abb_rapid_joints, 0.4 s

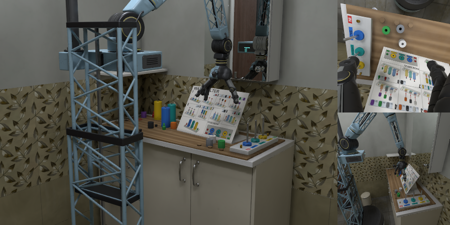R joints 27 43 5 119 -11 18 -104, 568 -219 1124, 0 0 -100, -2 100 0, 152, tips 0 -90 176, 30 124 157, 0 88 178, -30 124 157. Torso joints 853. Base. Camera -1349 -1188 1493, 81 55 -20, 56 -83 0
MoveAbsJ [27.5,43.3,4.8,119.4,-11.0,17.8,-104.4], vmax, fine, tool0;
g_MoveTo 152.3;
Set_thumb [0.0,-90.2,176.2];
Set_index [30.3,124.1,157.3];
Set_middle [0.0,88.0,178.5];
Set_ring [-30.3,124.1,157.3];
Set_torso [853.3];
Set_base [0.0,0.0,0.0];

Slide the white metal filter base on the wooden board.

MoveAbsJ [29.7,43.6,6.4,117.7,-15.0,21.1,-110.5], vmax, fine, tool0;
g_MoveTo 125.6;
Set_thumb [0.0,-75.5,175.4];
Set_index [30.3,123.9,157.7];
Set_middle [0.0,71.6,177.6];
Set_ring [-30.3,123.9,157.7];
